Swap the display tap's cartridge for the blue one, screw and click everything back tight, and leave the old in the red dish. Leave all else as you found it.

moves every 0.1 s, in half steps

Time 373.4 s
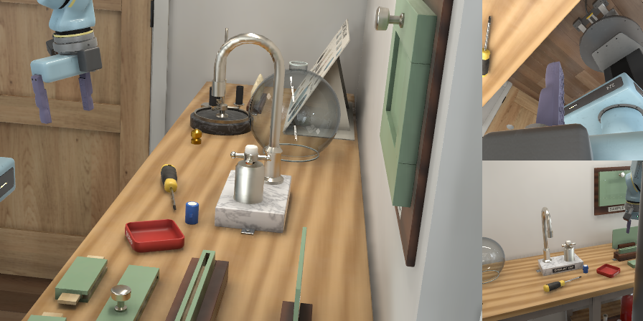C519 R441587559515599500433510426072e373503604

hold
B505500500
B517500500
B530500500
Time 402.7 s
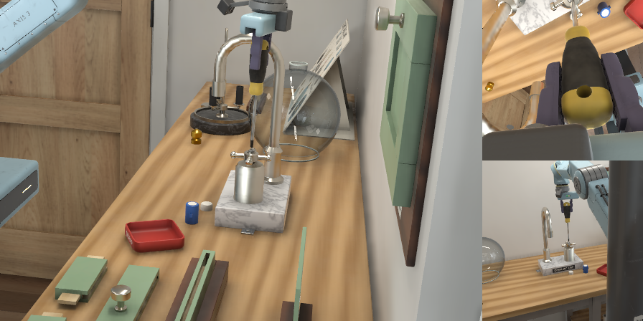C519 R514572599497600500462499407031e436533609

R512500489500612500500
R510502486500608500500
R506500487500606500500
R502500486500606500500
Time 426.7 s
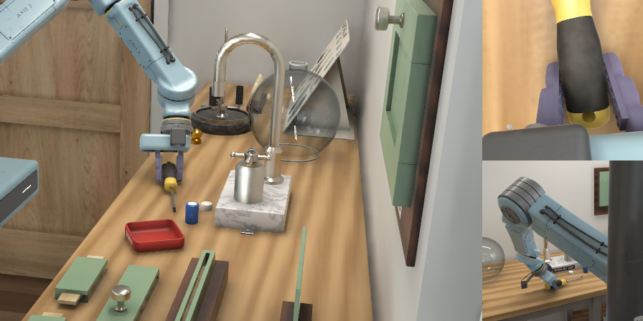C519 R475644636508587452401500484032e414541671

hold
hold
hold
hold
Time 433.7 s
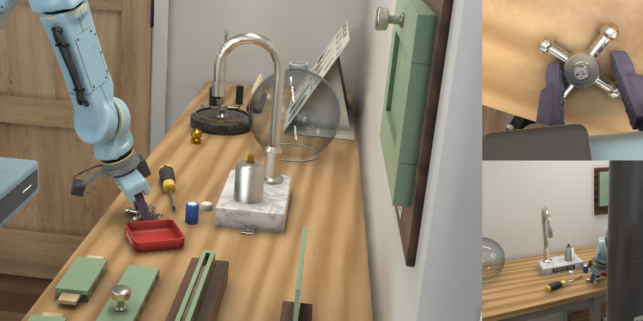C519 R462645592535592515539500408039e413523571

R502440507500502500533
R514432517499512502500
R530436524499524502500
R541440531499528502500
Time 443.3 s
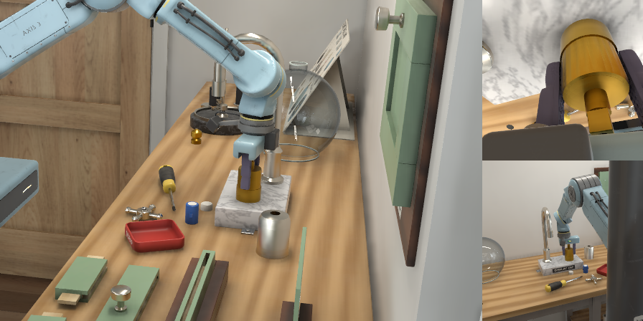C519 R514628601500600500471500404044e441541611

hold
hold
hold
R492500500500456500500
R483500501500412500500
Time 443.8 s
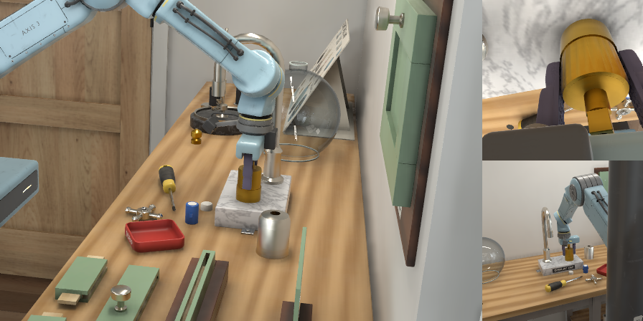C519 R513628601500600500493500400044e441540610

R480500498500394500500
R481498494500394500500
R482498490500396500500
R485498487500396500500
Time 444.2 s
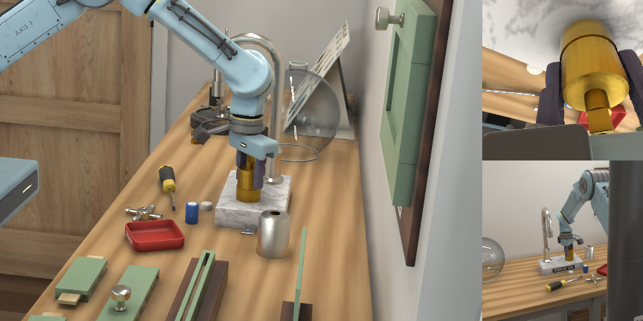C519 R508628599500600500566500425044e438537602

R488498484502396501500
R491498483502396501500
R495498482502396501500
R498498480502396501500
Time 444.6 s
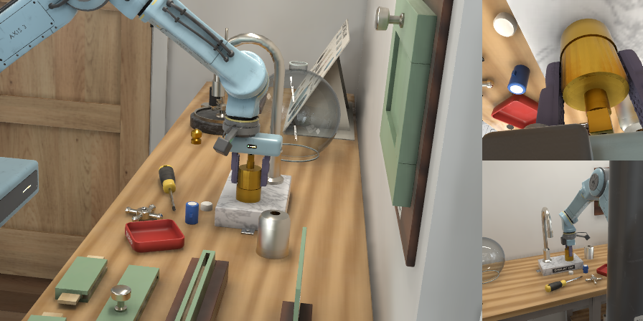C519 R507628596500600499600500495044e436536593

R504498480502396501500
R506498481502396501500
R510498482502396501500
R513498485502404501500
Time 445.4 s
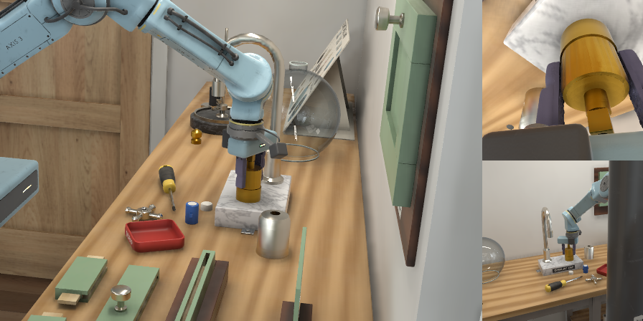C519 R509629591500600500561500579044e436540582

R500498500500500500510
R500498500500500500509
hold
hold
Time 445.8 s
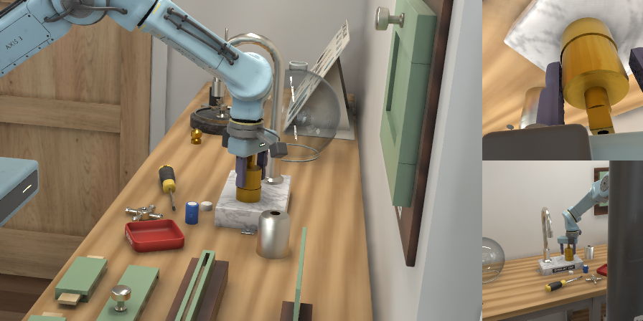C519 R509628591500600500561500579053e436540582

R499500502502508501500
R492500506502544501500
R484500510500580500500
R485500516498598501500
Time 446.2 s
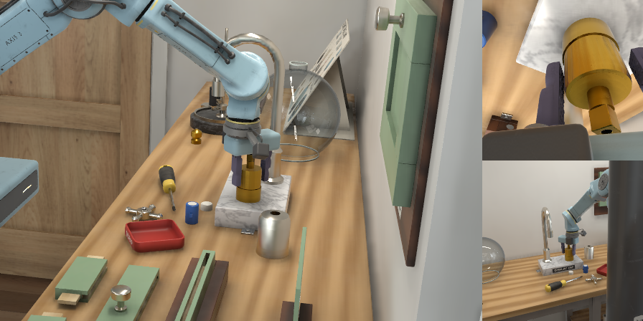C519 R507628592500600500588500548053e436538585

R490502520499602502500
R497502522500606500500
R499500523500610500500
R505500525500610500500e507496554
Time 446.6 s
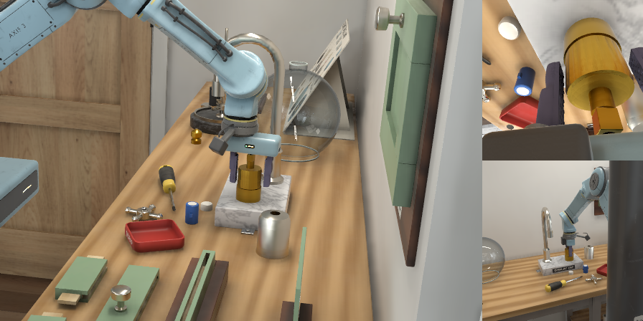C519 R506628597500600501595500469053e436535593

R510500522498610499500
R515500519498608501500
R519500514499610502500
R522500511500610500500
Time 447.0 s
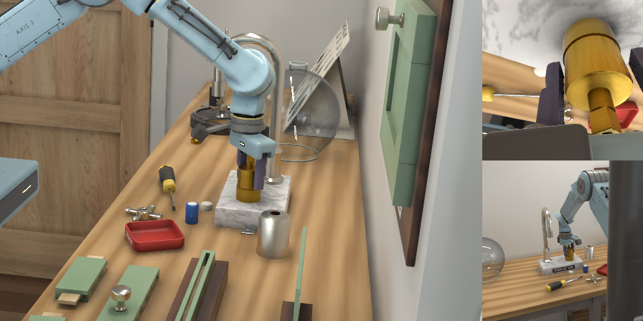C519 R510628601500600500540500408053e438537604

R521500506500608500500
R522502503500608500500
R524502497499608502500
R522500490499610502500
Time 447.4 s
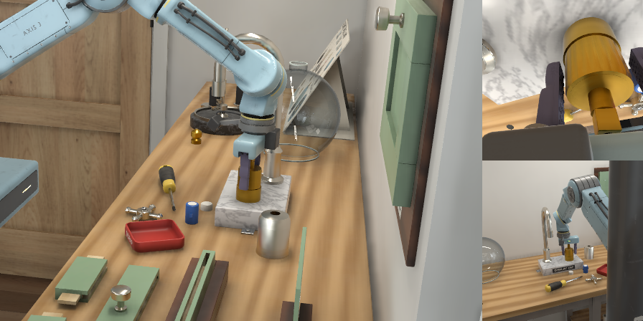C519 R515628601500600500460500408053e441541612

R517500484500608500483
R508500488500576500500
R502500494500534500500
hold
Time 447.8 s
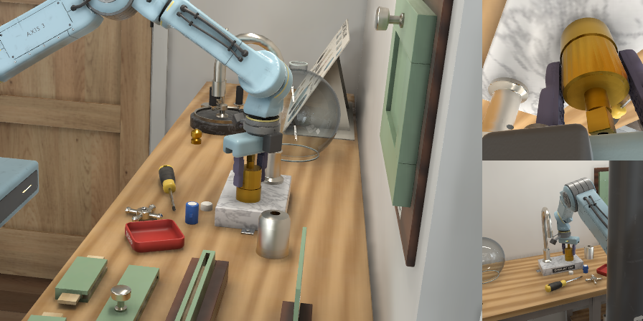C519 R516628599500600500423500436044e443544616

hold
hold
R500500500500498500500
R495500503500466500490
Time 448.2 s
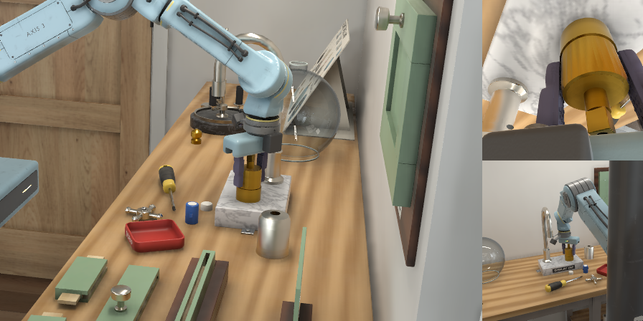C519 R516628599500600500424500435044e443544615

R489500509500420500500
R483500507500396500500
R482500505500392500500
R480500502501390498500
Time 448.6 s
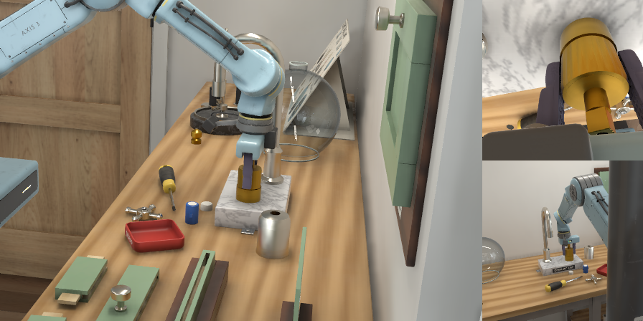C519 R512628601500600500494500400044e441540610

R480500498501390498500
R481500494500390500500
R482500490500392500500
R485500487502390501500
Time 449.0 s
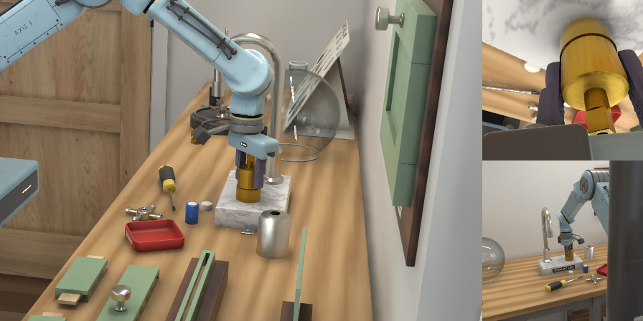C519 R508628599500600499570500428044e438536602

R488500484502390501500
R493500481502388501500
R496500480502390501500
R499498481502392501500
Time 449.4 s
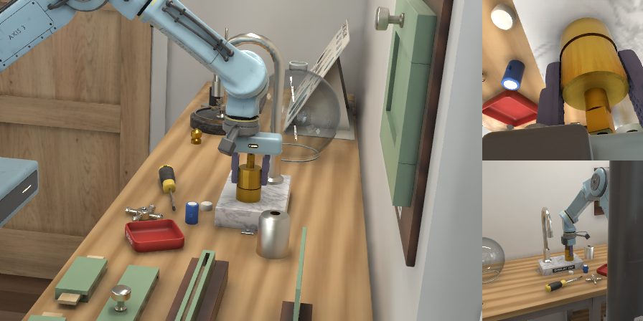C519 R507628595500600499600500504044e436536592

R504498480502394501500
R507498483502396501500
R511498484502396501500
R510498488502420501500
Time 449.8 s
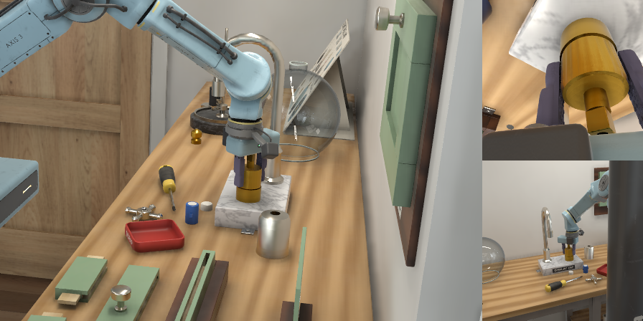C519 R508628591500600500568500573044e436539584

R506498495500462500500
hold
hold
R500498500500500500510
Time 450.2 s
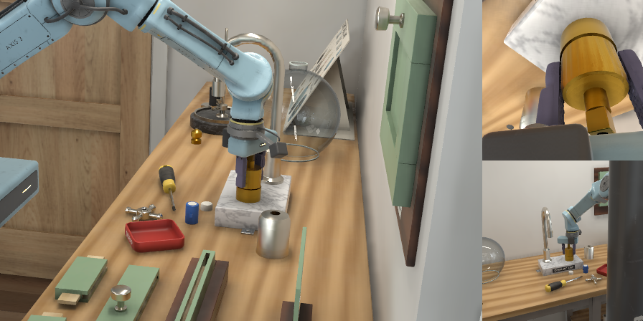C519 R509628591500600500561500579044e436540582

R500498500500500500509
hold
hold
R499500502500508500500
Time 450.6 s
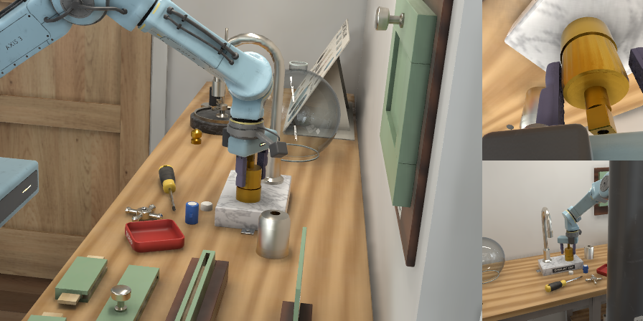C519 R509628591500600500561500579053e436540582

R492500506500542500500
R484502510500580500500
R485502514500598500500
R490500520500604500500
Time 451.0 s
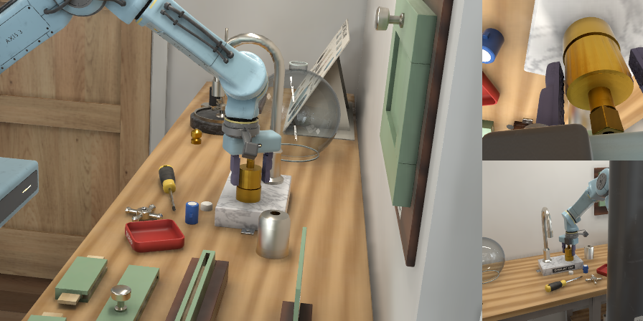C519 R506628593500600500592500540053e435537587

R495500524499606502500
R499500523499604502500
R506500521500604500500
R510500522500606500500
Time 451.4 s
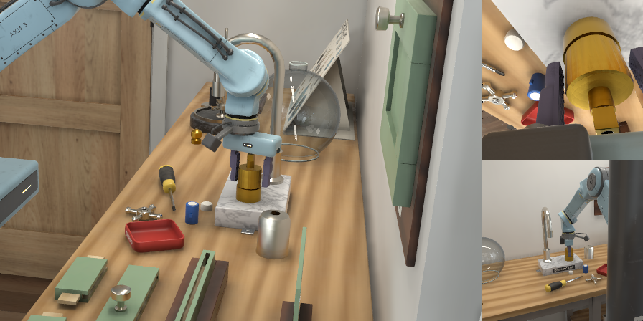C519 R507628598500600500588500452053e436535596

R515500519500610500500
R518500516499610502500
R520500510499608502500
R523502507498608499500
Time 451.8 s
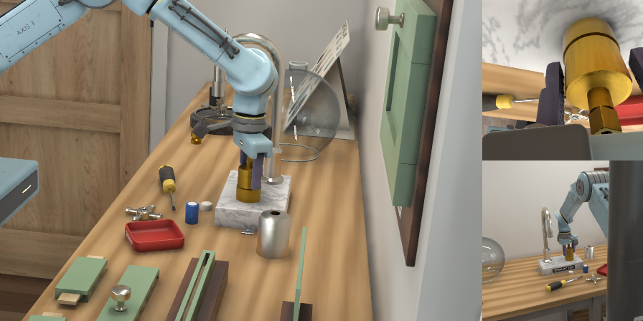C519 R511628601500600500523500403053e439537605

R522502503498610499500
R523500499499610502500
R521500492499610502500
R517502484500610500483
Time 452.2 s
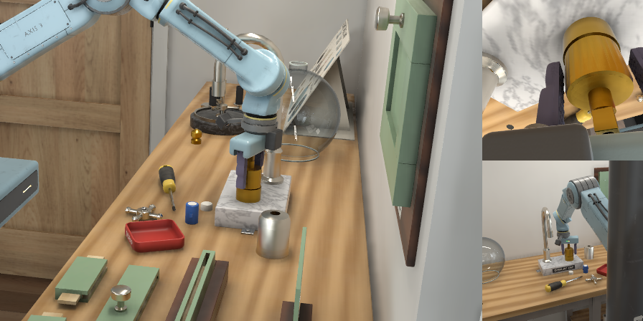C519 R516628600500600500443500418053e442542613

R508500486500580500500
R504500493500534500500
R501500498
R500500500500500500500
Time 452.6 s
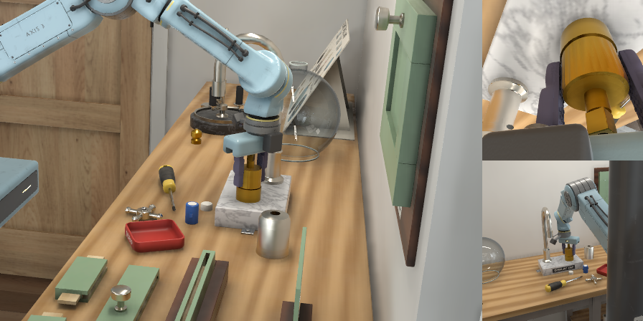C519 R516628599500600500424500435044e443544614

hold
hold
R495500503500470500500
R489500509500426500500
R483500509500398500500
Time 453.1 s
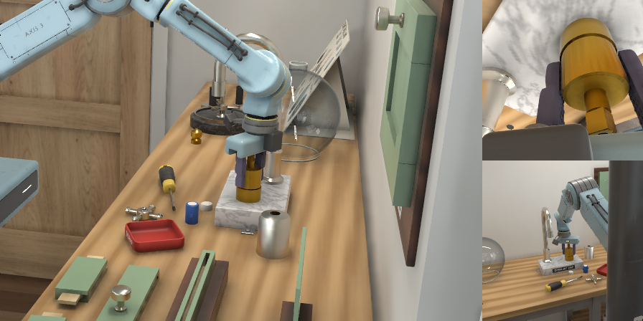C519 R515628600500600500443500418044e442542613

R481500507500392500500
R480500502500392500500
R480500498501390498500
R481500494502388499500
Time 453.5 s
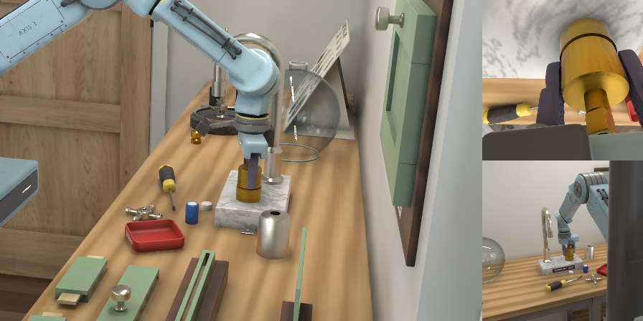C519 R511628601500600500523500403044e439538606

R482498490502390501500
R485498487502392501500
R488498484502392501500
R491498481502390501500
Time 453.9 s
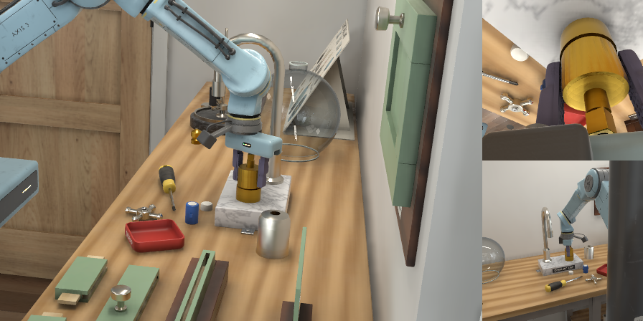C519 R507628598500600499588500452044e437536597

R496498480502390501500
R500498479502392501500
R504498480502394501500
R508498481502396501500
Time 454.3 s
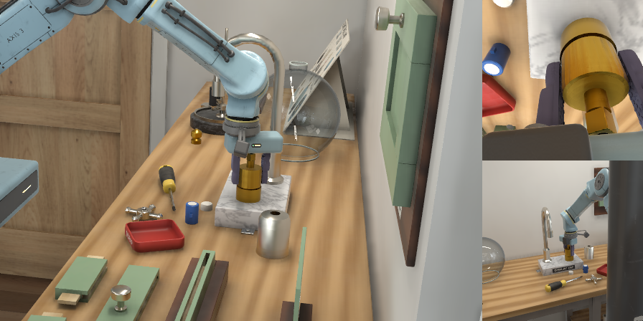C519 R507628594500600500595500532044e436537587

R511498484502398501500
R510498486502414501500e504522457
R506498493500456500500e503516470
hold
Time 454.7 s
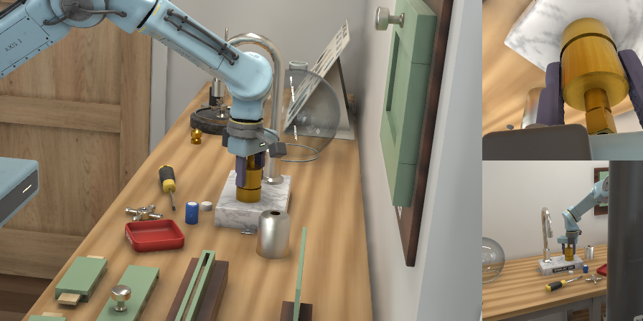C519 R509628591500600500561500579044e436541580

hold
R500498500500500500510
R500498500500500500509
hold
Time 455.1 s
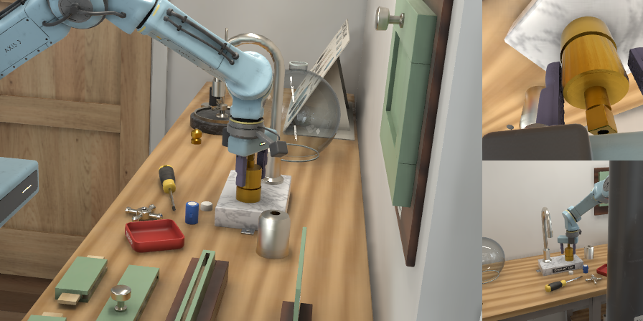C519 R509628591500600500561500579053e436541579

hold
R500502500500504500500
R493502504500534500500e499488523
R484500510500574500500
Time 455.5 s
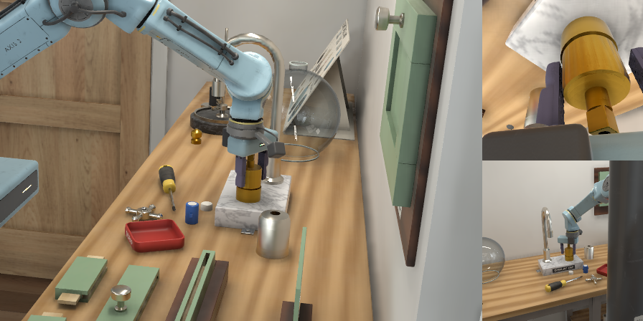C519 R508628591500600500569500572053e436540581

R485498516500596500500
R490500518500602500500
R496500522500606500500
R499500525500606500500
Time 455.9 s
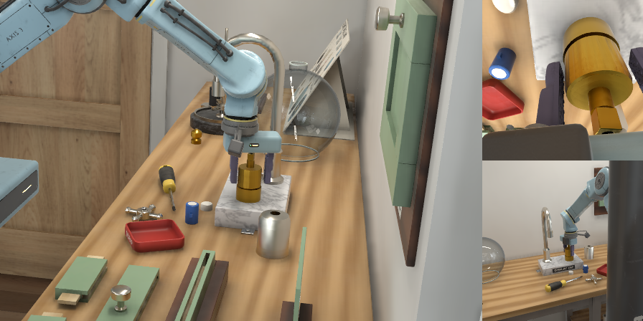C519 R506628595500600500599500515053e435536589

R504500522500606500500
R510500522499606502500
R513500519499608502500
R516502515500610500500
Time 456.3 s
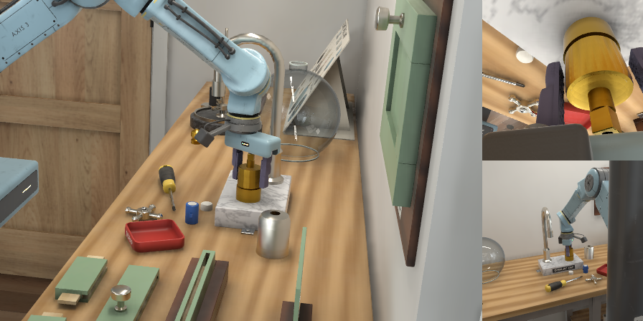C519 R508628600500600500572500430053e437536599

R519500512500610500500
R522500509500610500500
R524500503500610500500
R523500499499610502500
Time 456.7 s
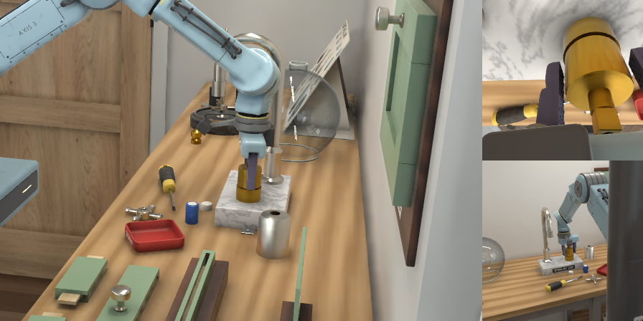C519 R512628602500600500495501400053e440539607

R521500492499608502500
R517502486499610502500
R511500484500588500483e511516526
R507502492500544500500e506508516
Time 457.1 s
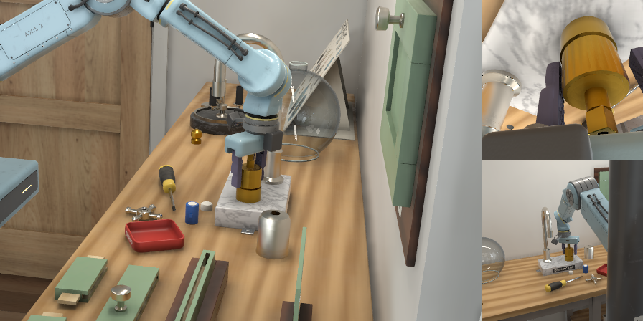C519 R516628599500600500427500431053e443543614

hold
hold
hold
hold
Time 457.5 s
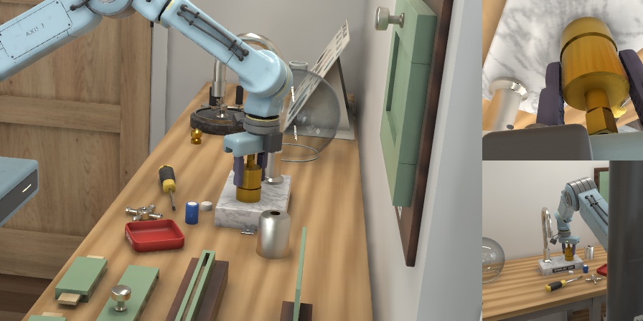C519 R516628599500600500423500436044e443543614

R498500501500478500500
R489500507500434500500
R485500508500402500500
R481500507501392498500
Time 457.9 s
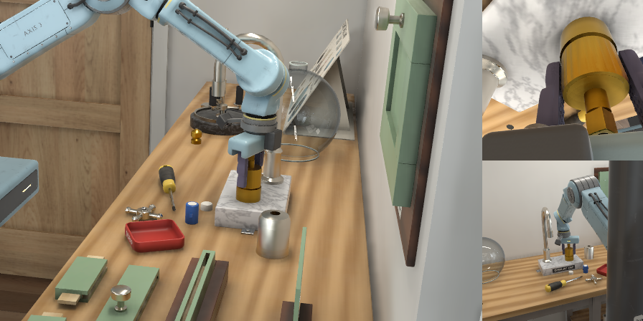C519 R514628600500600500457500410044e442541611

R480500502501390498500
R480500498501390498500
R481498494501390498500
R482498490502388499500
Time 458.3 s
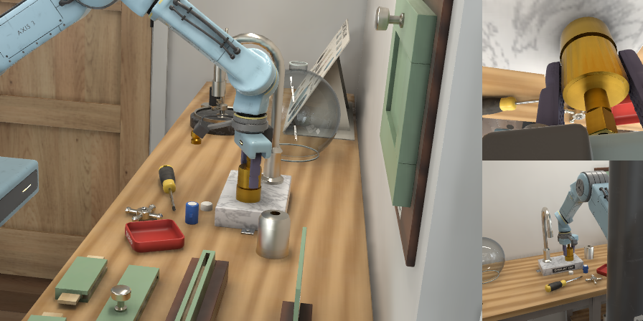C519 R510628600500600500538500408044e439537604

R485498487502388499500
R488498484502388499500
R491498483502390501500
R496498480502390501500
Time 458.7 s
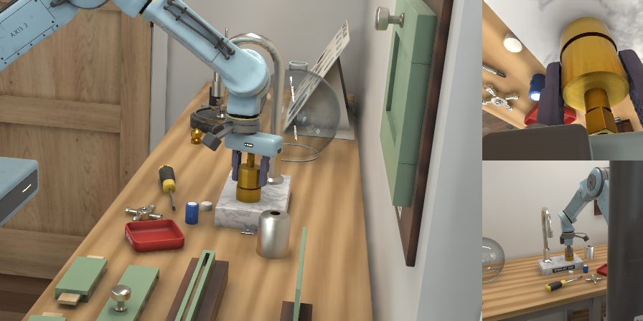C519 R507628597500600499595500467044e436536594

R499498481502392501500
R504498480502392501500
R508498481502396501500
R511498484500398500500
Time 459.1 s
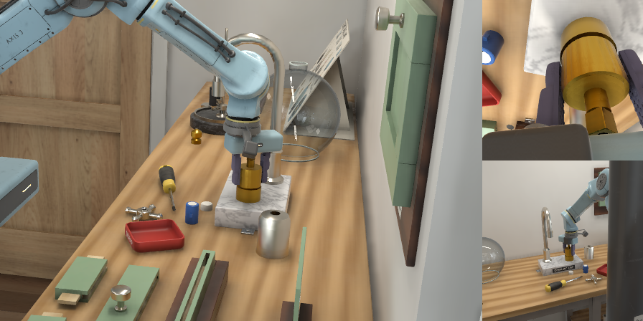C519 R507628593500600500589500546044e436538585

R512498487500408500500e503522457
R508498494502446501500e502518467
R502498499500482500500e500508487
hold
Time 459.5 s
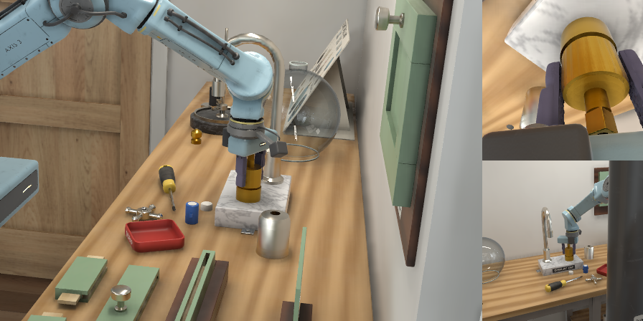C519 R509628591500600500561500579044e436541579

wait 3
R499496502
hold
hold
R499496502500500500510
R499496502500500500509
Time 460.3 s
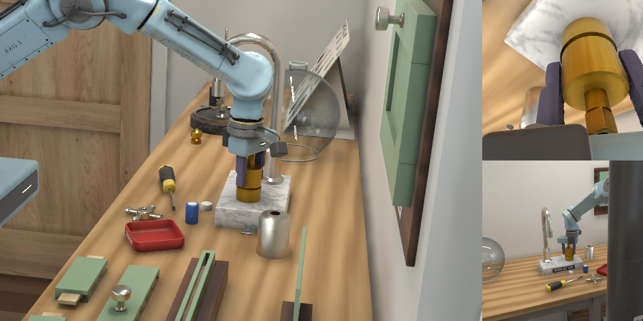C519 R509628591500600500561500579046e436541579

hold
hold
R498500501500510500500e499494510
R492500506500546500500e497482530
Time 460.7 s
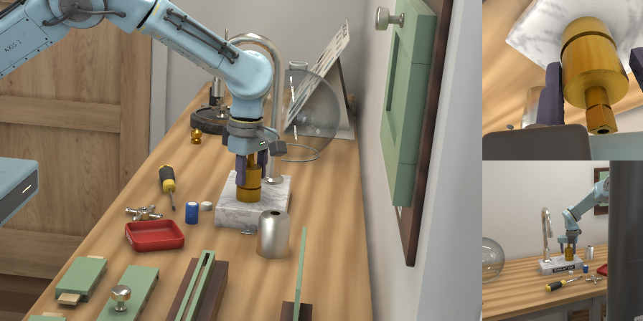C519 R509627591500600500563500577053e436540580

R484500512500582500500e495476538
R485500514500600500500e495478538
R490500518500604500500
R497500522500604500500
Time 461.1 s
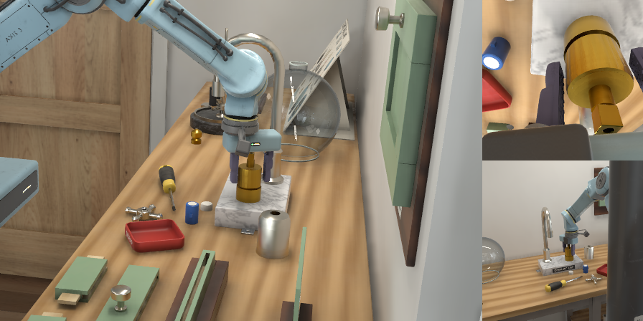C519 R506627594500600500598500518053e435536588

R501500523500604500500
R506500521499606502500
R510500522499608502500
R513502519500610500500
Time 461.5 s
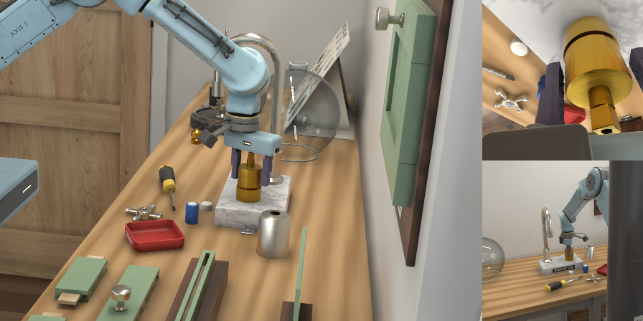C519 R507627599500600500581500441053e436535598

R516500515500610500500
R522500511500610500500
R525502508499610502500
R523502501499610502500
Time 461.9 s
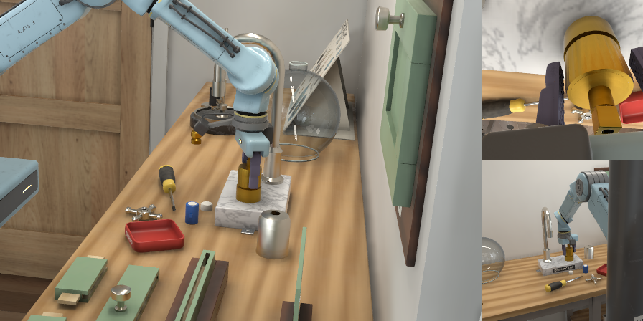C519 R511627602500600500511500401053e439538606

R524500497499610502500
R519500491498610499500
R515502484498608499483
R508500488500574500500
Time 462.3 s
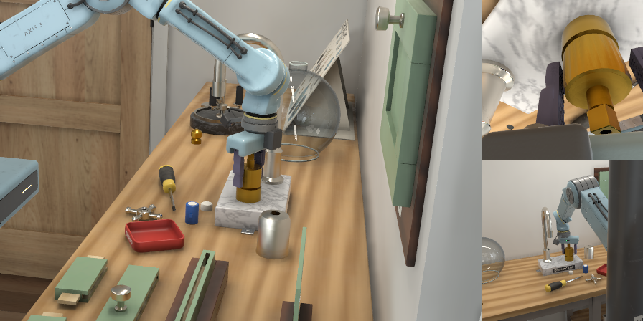C519 R516627600500600500433500426051e442542613

R504500495500530500500
R501500498
hold
R501500498500500500500
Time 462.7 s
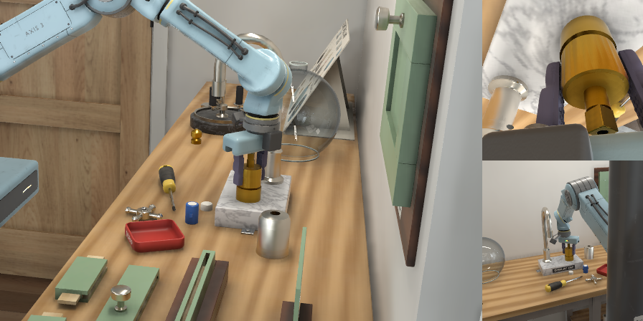C519 R516627599500600500424500435044e443543614

R500500500500498500490
R495500503500466500500
R489500509500422500500
R483500507500398500500
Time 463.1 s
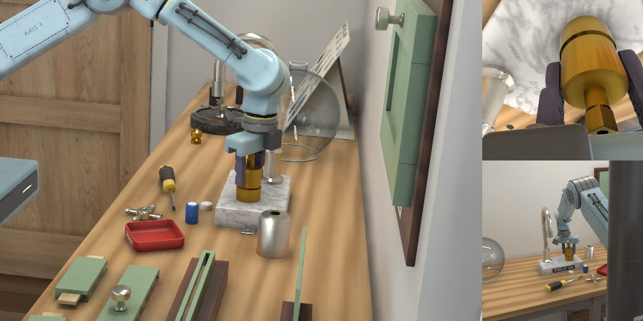C519 R515627600500600500444500417044e442541612

R481500507500390500500
R480500502500390500500
R480498498502390501500
R481498494502390501500
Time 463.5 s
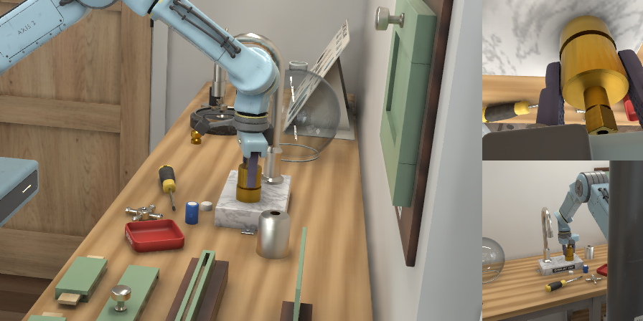C519 R511627601500600500524500403044e439537605

R484498491502388501500
R485498487502388501500
R488498486502390501500
R493498483502390501500
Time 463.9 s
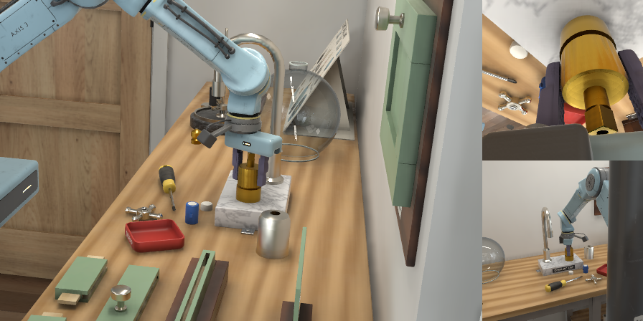C519 R507627598500600500583500445044e436535596

R497498482502394501500
R501498484502396501500
R503498484500396500500
R507498485500394500500
